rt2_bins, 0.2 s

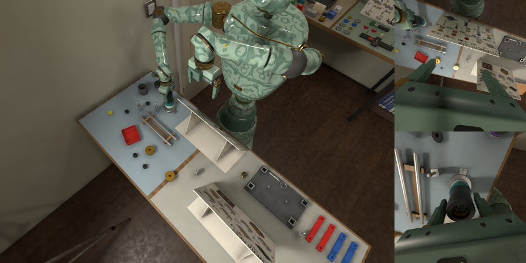R 401 -320 901, -1 1 -100, -93 -37 0, 62. L 476 -2 1293, 0 0 -100, 0 100 0, 110. Base. Camera 923 337 1941, -38 -30 -87, -65 76 2

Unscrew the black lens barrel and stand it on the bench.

0 128 128 128 126 129 44 112 128 128 128 128 128 128 0 128 128 128
